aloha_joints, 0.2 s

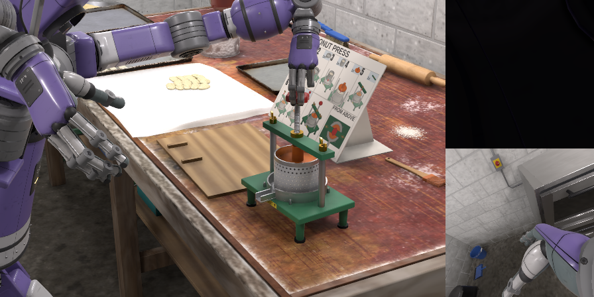R joints 90 131 -28 122 105 -77 114, 302 -460 1324, 72 32 -61, 12 -93 -34, 96, tips 15 -12 123, 21 106 124, 4 106 125, -13 107 122. L joints 111 33 -60 36 104 -107 -86, 585 268 1110, 1 -1 -100, 11 99 -1, 46, tips 17 -16 124, 24 -76 125, 6 -76 126, -10 -43 56. Torso joints 461. Base. Camera 470 -1335 1678, -3 92 -40, 100 3 -3
[1.944, 0.580, -1.051, 0.634, 1.820, -1.860, -1.501, 0.48, 0.017, -0.016, 0.124, 0.024, -0.076, 0.125, 0.006, -0.076, 0.126, -0.010, -0.043, 0.056, 1.564, 2.281, -0.489, 2.132, 1.828, -1.337, 1.984, 1.00, 0.015, -0.012, 0.123, 0.021, 0.106, 0.124, 0.004, 0.106, 0.125, -0.013, 0.107, 0.122, 0.461, 0.000, 0.000, 0.000]

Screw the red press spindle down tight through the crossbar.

[1.940, 0.586, -1.050, 0.647, 1.817, -1.848, -1.467, 0.50, 0.016, -0.014, 0.124, 0.024, -0.077, 0.125, 0.006, -0.077, 0.125, -0.010, -0.042, 0.057, 1.564, 2.280, -0.490, 2.131, 1.828, -1.337, 1.983, 1.00, 0.015, -0.012, 0.123, 0.021, 0.106, 0.124, 0.004, 0.106, 0.125, -0.013, 0.107, 0.122, 0.460, 0.000, 0.000, 0.000]
